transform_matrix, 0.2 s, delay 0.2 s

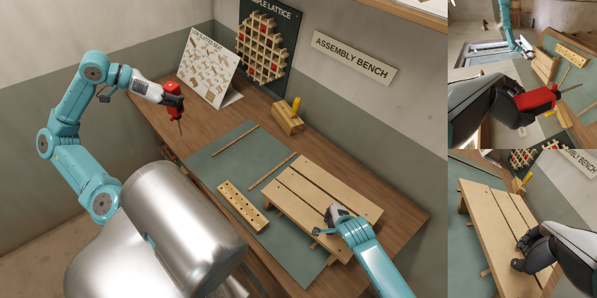R 514 -182 141, 0 0 -100, 91 41 0, 25, tips 17 28 124, 24 69 126, 6 69 125. L 379 378 452, 79 6 -61, -7 100 0, 36, tips 15 -21 124, 24 -72 126, 6 -71 125. Base. Camera 21 -173 959, 47 44 -77, 68 -73 0
right matrix: -0.412 0.911 0.000 0.514 0.911 0.412 0.001 -0.182 0.001 0.000 -1.000 0.141; gripper: 0.025; thumb: 0.017 0.028 0.124; index: 0.024 0.069 0.126; middle: 0.006 0.069 0.125
left matrix: -0.612 -0.069 0.788 0.379 -0.040 0.998 0.057 0.378 -0.790 0.003 -0.613 0.452; gripper: 0.036; thumb: 0.015 -0.021 0.124; index: 0.024 -0.072 0.126; middle: 0.006 -0.071 0.125
base: 0.000 0.000 0.000

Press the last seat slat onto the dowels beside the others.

right matrix: -0.411 0.912 0.002 0.512 0.912 0.411 0.002 -0.068 0.001 0.003 -1.000 0.141; gripper: 0.028; thumb: 0.015 0.026 0.124; middle: 0.006 0.068 0.125
left matrix: -0.612 -0.069 0.788 0.379 -0.040 0.998 0.056 0.377 -0.790 0.003 -0.613 0.453; gripper: 0.020; thumb: 0.020 -0.057 0.111; index: 0.021 -0.052 0.120; middle: 0.006 -0.053 0.118
